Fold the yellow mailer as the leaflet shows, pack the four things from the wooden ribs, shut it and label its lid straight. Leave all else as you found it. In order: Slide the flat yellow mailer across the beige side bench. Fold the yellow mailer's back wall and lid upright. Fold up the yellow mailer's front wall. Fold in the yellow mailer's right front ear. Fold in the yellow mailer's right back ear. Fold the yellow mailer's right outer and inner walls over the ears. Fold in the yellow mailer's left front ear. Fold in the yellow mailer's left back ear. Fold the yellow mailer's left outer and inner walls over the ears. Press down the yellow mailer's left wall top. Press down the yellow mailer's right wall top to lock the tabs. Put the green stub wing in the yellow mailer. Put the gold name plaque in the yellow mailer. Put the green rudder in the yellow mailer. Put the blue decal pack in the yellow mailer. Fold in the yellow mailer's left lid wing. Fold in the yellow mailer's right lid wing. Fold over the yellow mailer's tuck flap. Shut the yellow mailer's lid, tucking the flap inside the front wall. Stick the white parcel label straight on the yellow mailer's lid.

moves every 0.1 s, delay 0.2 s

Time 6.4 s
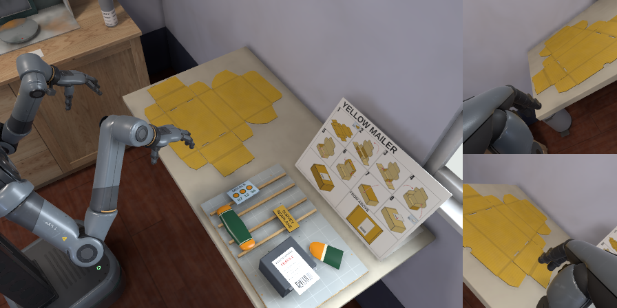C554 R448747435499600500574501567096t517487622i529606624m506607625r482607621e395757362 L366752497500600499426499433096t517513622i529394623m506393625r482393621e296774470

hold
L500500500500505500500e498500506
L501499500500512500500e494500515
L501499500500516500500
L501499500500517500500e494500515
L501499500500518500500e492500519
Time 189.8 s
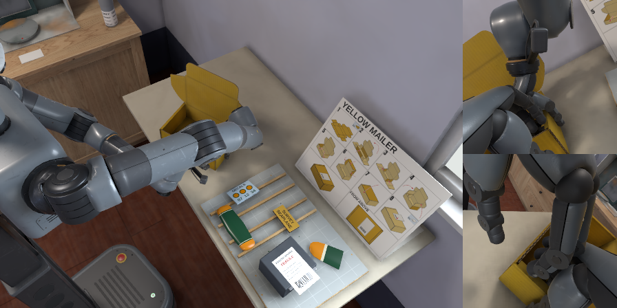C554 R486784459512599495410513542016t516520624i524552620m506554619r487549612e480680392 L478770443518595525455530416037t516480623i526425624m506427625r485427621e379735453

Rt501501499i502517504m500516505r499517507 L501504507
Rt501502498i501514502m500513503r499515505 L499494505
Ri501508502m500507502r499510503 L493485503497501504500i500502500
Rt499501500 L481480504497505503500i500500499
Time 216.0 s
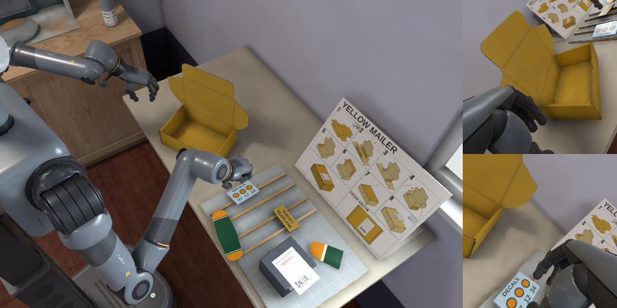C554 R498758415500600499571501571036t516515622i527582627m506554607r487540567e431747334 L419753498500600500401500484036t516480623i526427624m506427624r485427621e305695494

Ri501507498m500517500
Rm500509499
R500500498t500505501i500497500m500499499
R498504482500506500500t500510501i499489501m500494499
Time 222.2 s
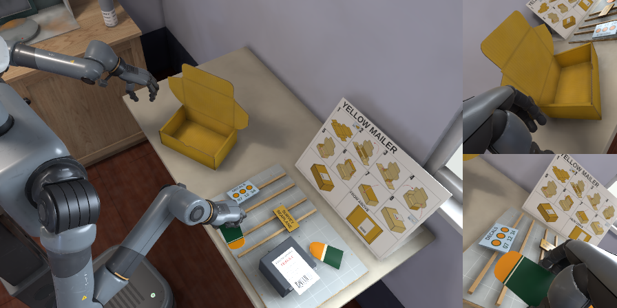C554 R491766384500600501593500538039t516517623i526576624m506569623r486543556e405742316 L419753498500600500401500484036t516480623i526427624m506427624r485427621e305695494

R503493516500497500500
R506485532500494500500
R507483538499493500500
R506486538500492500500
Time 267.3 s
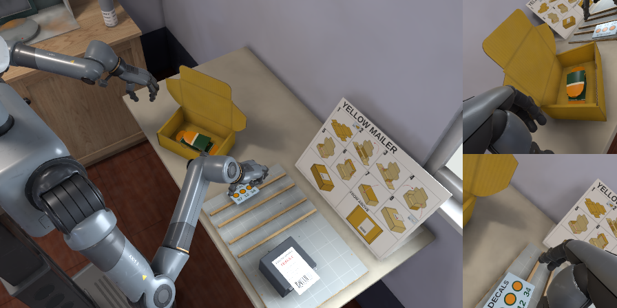C554 R507766417499600500581500558096t517487622i529607623m506607625r487541566e447737324 L419752498500600500401500484036t516480623i526427624m506427624r485427621e305695494

R496515508500501499500
R492530514
R492533513501501499500
R495528508
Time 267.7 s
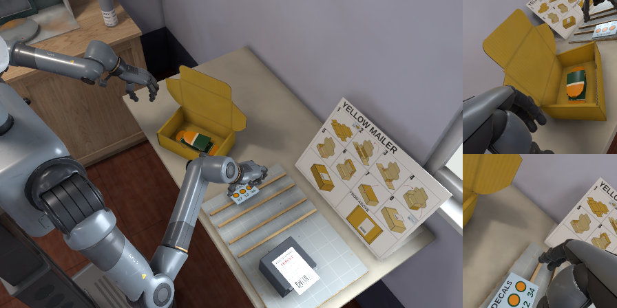C554 R506771419500600500582500558096t517487622i529607623m506607625r487541566e447738325 L419752498500600500401500484036t516480623i526427624m506427624r485427621e305695494

R497524504
R499519501
R500511500
hold
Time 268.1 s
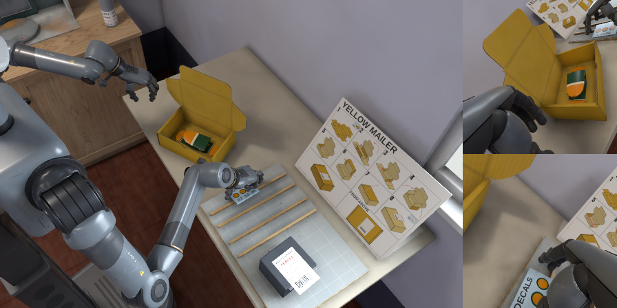C554 R504782422501600501582499557096t517487622i529607623m506607625r487541566e443741327 L419753498500600500401500484036t516480623i526427624m506427624r485427621e305695494

R500500500
hold
Rt500502501i500497501m500497500
Rt500504502i499495502m500495500
hold
Rt500505501i499494501m500495500
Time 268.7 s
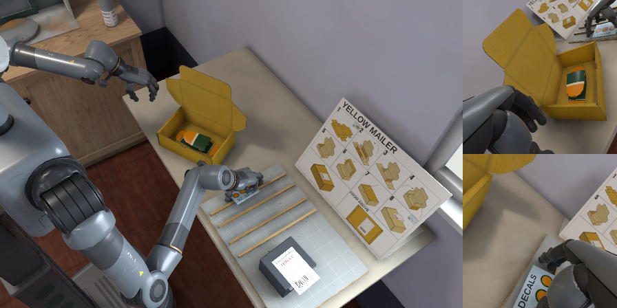C554 R504784422501600501582498557096t517488622i529606623m506607625r487541566e442741328 L419753498500600500401500484036t516480623i526427624m506427624r485427621e305695494

Rt500506501i500496500m500495500
Rt500507501i500498500m500495500
Rt500502500i500505499m500495500
Rm500495500
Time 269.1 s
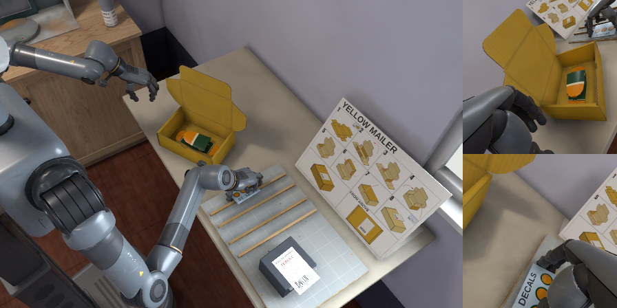C554 R504784422501600501582498557089t517493623i528598626m506600625r487541566e442741328 L419753498500600500401500484036t516480623i526427624m506427624r485427621e305695494

Rt500504501i500503499m500499500
Rt500510502i500499500m500498500r500500499
Rt500515502i500497501m500495500r500500497
Rt500514502m500494500
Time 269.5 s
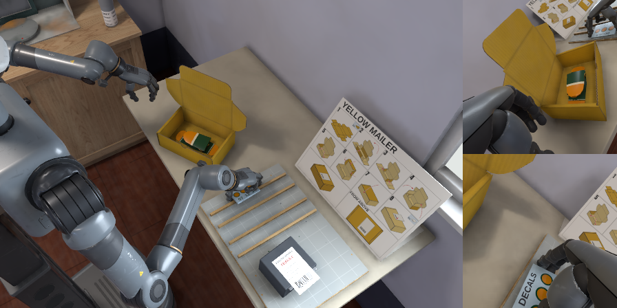C554 R504784422501600501582498557089t517493623i528600625m506597625r487541566e442741328 L419753498500600500401500484036t516480623i526427624m506427624r485427621e305695494

Ri500498501m500493501r500500497
Ri500496501r500500497
Rm500492500
Rt500511501r500500497
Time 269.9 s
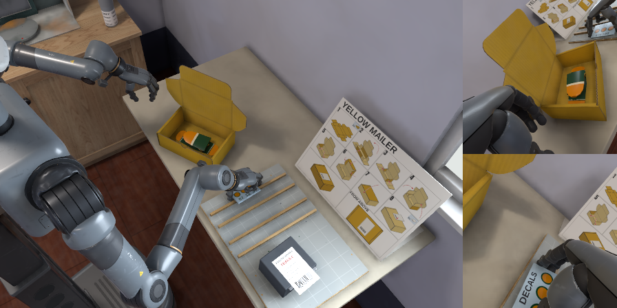C554 R504784422501600501582498557086t517497624i528600626m506599624r487541563e442741328 L419753498500600500401500484036t516480623i526427624m506427624r485427621e305695494

hold
Rr500501497
hold
hold
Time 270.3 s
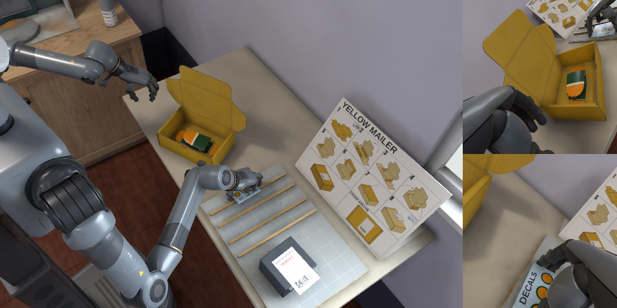C554 R504784422501600501582498557086t517496624i528599626m506598625r487541560e442741328 L419753498500600500401500484036t516480623i526427624m506427624r485427621e305695494

R500494500r500501498
R500488500
R500483503500499500500
R501479508500497500500
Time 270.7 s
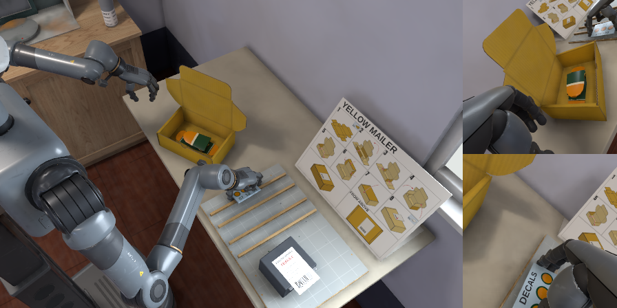C554 R504782422501600501582498557086t517496624i528599626m506598624r487542557e442741328 L419753498500600500401500484036t516480623i526427624m506427624r485427621e305695494

R502472517499493500500
R501467525499490501500
R496468530499488501500
R489472533499486501500
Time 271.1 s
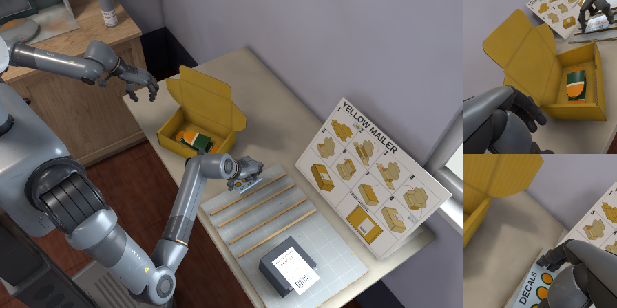C554 R505772427501600501578499563086t517496624i528599626m506598624r486542556e447740330 L419752498500600500401500484036t516480623i526427624m506427624r485427621e305695494

R478480535500484501500
R469488535500483500500
R464493535500482500500
R462495535500482500500e507497520
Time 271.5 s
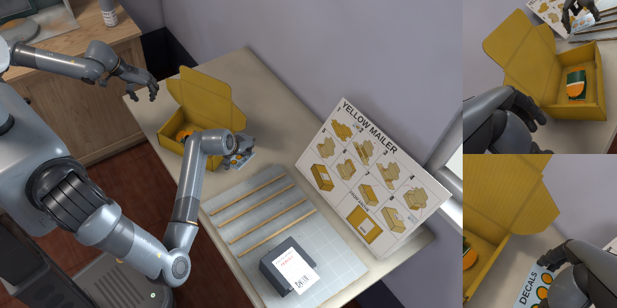C554 R498762442500600500562500579086t517496624i528599626m506598624r486542556e456737339 L419753498500600500401500484036t516480623i526427624m506427624r485427621e305695494

R462498535501483500500e506498521
R463501534501484500500
R463503533500484501500
R464504532500484501500
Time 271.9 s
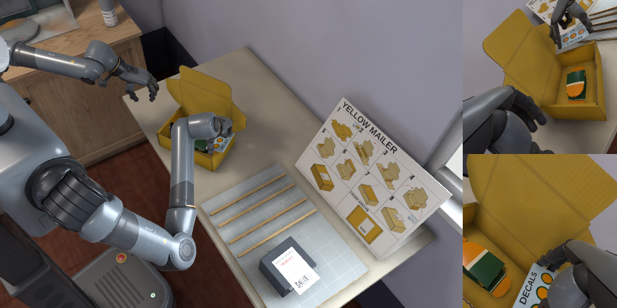C554 R482760458501600500539500592086t517496624i528599626m506598624r486542556e459736349 L419753498500600500401500484036t516480623i526427624m506427624r485427621e305695494

R466508529501485500500
R471513525501488500500
R481522518500492500500
R490530510500496500500
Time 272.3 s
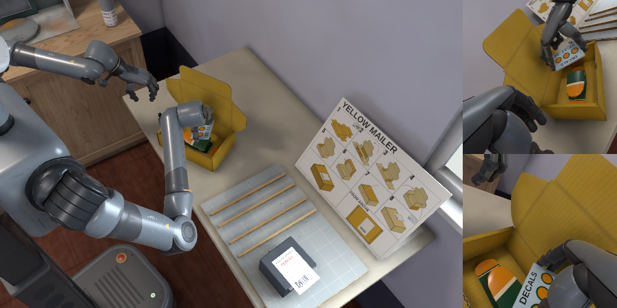C554 R467763471500600500517500599086t517496624i528599626m506598624r486542556e459736359 L419753498500600500401500484036t516480623i526427624m506427624r485427621e305695494

R496531504
R499527501
R500522499
R500517499
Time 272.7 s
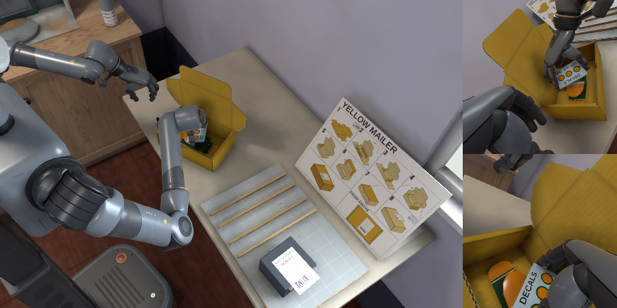C554 R463775475500600499511501599086t517496624i528599626m506598624r486542556e456737363 L419753498500600500401500484036t516480623i526427624m506427624r485427621e305695494

R500509500
hold
hold
Rt501509502i500497501m500494501
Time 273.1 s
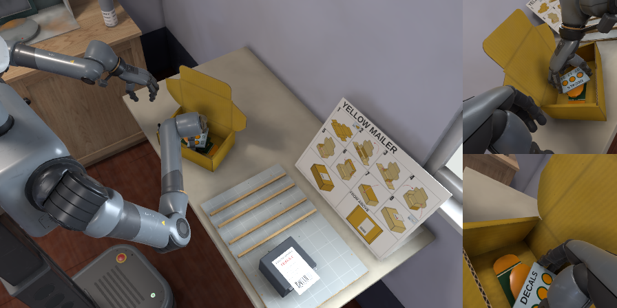C554 R463781475500600500511500599086t517496623i528599626m506598624r486542556e455739363 L419752498500600500401500484036t516480623i526427624m506427624r485427621e305695494

Rt500503500i500499500m500498500
Rt500499500i500501500m500501500
Rt500499500
Rt500499500i500503499m500502500
R500500500t500499500i500503499m500503500
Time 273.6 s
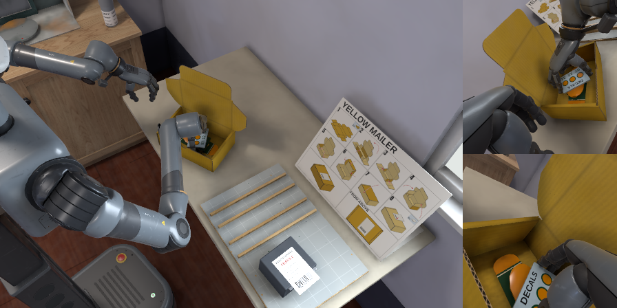C554 R463781475500600500511500599087t517495623i528599626m506598625r486542556e455739362 L419753498500600500401500484036t516480623i526427624m506427624r485427621e305695494

Rt500495499i500504499m500506500r500499502
Rt501494499i501506498r500499505
Rt501497499r500499505
Rr500499506
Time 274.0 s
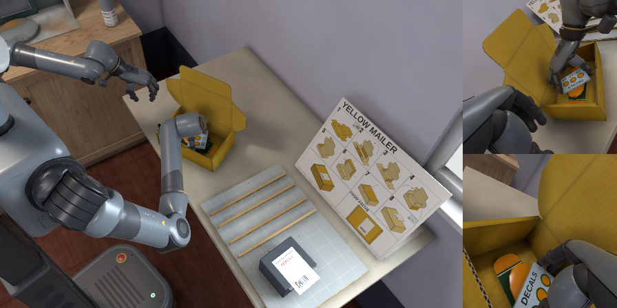C554 R463781475500600500511500599093t516492623i528600625m506602625r487542557e454739362 L419753498500600500401500484036t516480623i526427624m506427624r485427621e305695494

Ri500501500r500499505
Ri500499501r500499504
R500496500500499500500r500500503
R500480499m500502499
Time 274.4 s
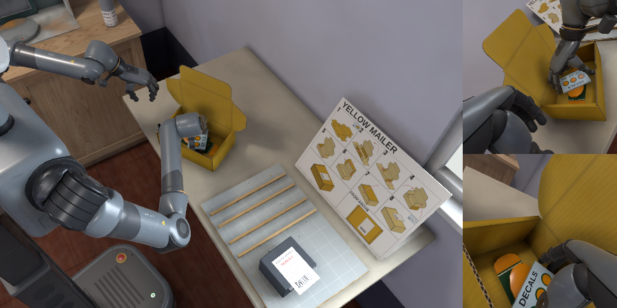C554 R463781475500600500511500599096t517488622i529606624m506604625r487540564e454739362 L419753498500600500401500484036t516480623i526427624m506427624r485427621e305695494

R501462498500498500500m500501500
R504457495500496500500
R508462491500495500500m500499500
R515472485500492500500
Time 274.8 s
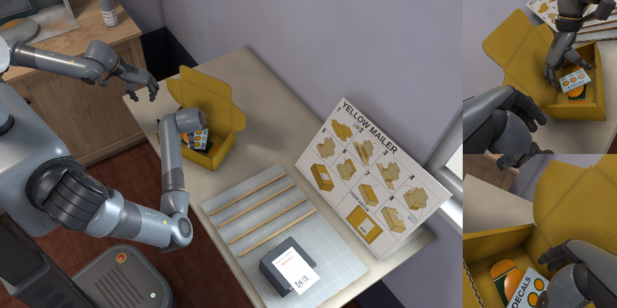C554 R463773475500600500510500600096t517489622i529604624m506606624r487540567e457737363 L419753498500600500401500484036t516480623i526427624m506427624r485427621e305695494

R521481479500489501500
R528490473499486501500
R532495469499484500500
R534498467500484500500
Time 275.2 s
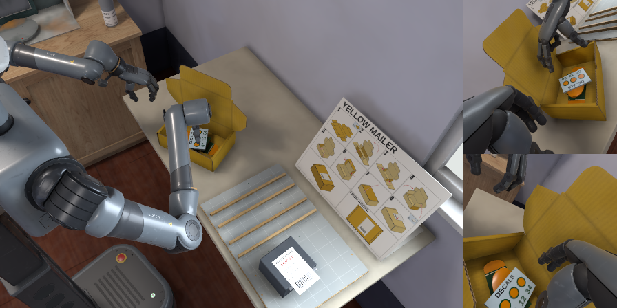C554 R469760469500600500498500600096t517489622i529604624m506605624r487540567e464733358 L419753498500600500401500484036t516480623i526427624m506427624r485427621e305695494

R532498470500485500500
R520499481500490500500
hold
hold
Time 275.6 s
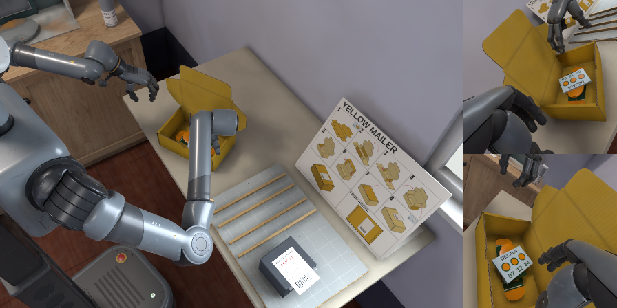C554 R483758455501600500474500597096t517489622i529604624m506605624r487540567e470726347 L419752498500600500401500484036t516480623i526427624m506427624r485427621e305695494

hold
hold
hold
hold
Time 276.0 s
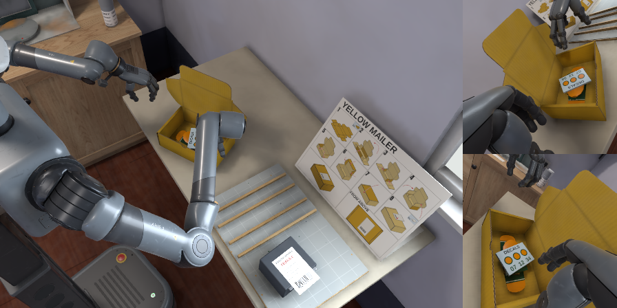C554 R484758454500600500471500596096t517489622i529604624m506605624r487540567e471725347 L419753498500600500401500484036t516480623i526427624m506427624r485427621e305695494

Ri500501500m500501500r500499505
R500499500t500499500r500501524
Rt500498500i500502499m500502500r499527549
Rr496554549
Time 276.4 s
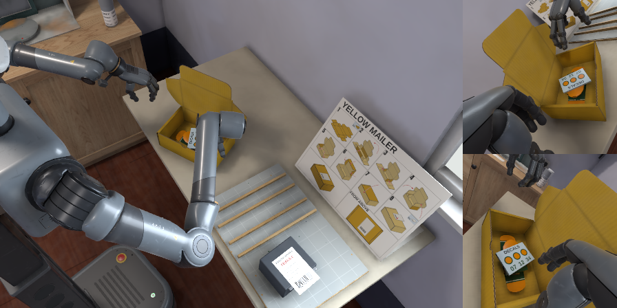C554 R484758453500600500471500596096t517489622i529605624m506605624r487540568e471725347 L419753498500600500401500484036t516480623i526427624m506427624r485427621e305695494

Rr495564529
Rr497537508
Rr498517498
Rr499508498
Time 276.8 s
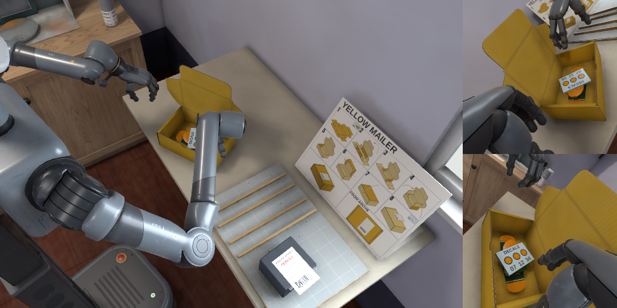C554 R484758453500600500471500596096t517488622i529603624m506607624r485575621e471725347 L419753498500600500401500484036t516480623i526427624m506427624r485427621e305695494

R500501501500496500500t500505502i500497500m500494500r500500498 L501497501499496499500
R501503502499488500500t500511502i499491500m500488500r501491499 L503491502497490498500
R501504503499482500500i499490499m500487500r501489500 L504487503496486497500
R502504503500481500500t500510500m500488500r501488500 L505486504496484497500
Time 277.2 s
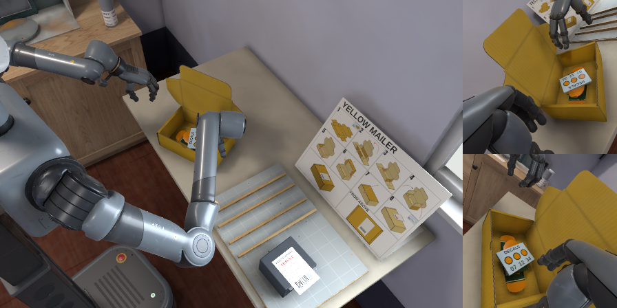C554 R484758454500600500470500596096t517487622i529602625m506607624r482604621e471725347 L419752498500600500401500483036t516480623i526427624m506427624r485427621e305695494

R502503503500481500500t500511500i499493499m500488500r501488500 L505486504496484497500
R502503503500481500500t500510500i499490500m500488500r501488500 L504486503496484497500
R501503503500481500500t500512500i499487500m500488500r501488500 L504486503496484497500
R501503503500481500500t500511500i499488500m500488500r501488500 L505486504496484497500
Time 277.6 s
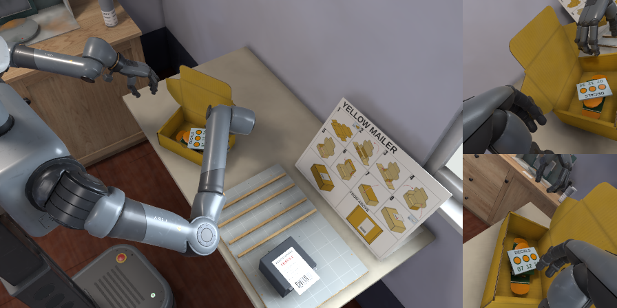C554 R485760455500600500444500583072t517502624i528590624m506589624r484589621e474722353 L422746499506600494409503460036t516480623i526427624m506427624r485427621e305697494

R501505503499483500500t500510500i499490500m500490500r500495500 L505486504496484497500
R502508503499484500500t500510500i500495500m500495500r500495500 L504486503496484497500
R502513504500487500500t500499500i500499500m500499500r500497500 L504487503496484498500
R503519505500491500500t500503499i500497500m500498500 L504487503496484498500
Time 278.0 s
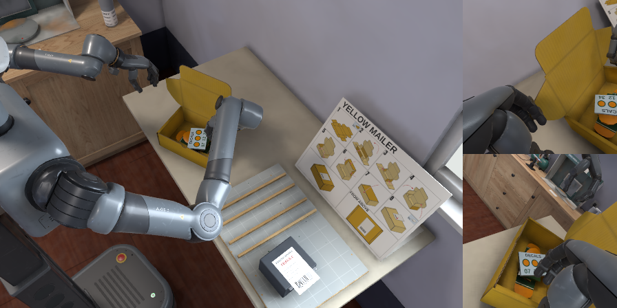C554 R486762456500600500423500564043t517515624i526575625m506575624r485575621e476719361 L424740501512599490421503438036t516480623i526427624m506427624r485427621e307701493

R503525506500495500500t500502500i500499500m500499500 L505486503496484497500
R504530506 L505486503496484497500
R502525504t500508499i500497499m500498499 L504489502497488498500
R501512502t500501500i500499500m500499500
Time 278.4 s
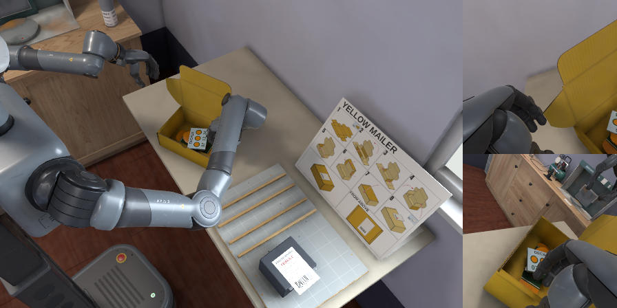C554 R487770458500600500414500552036t517519623i526572625m506572624r485572621e475718368 L426734502519597487439502421036t516480623i526427624m506427624r485427621e311704494

Ri500501500m500501500 L500499500500499500500
Ri500502501m500501501
hold
hold
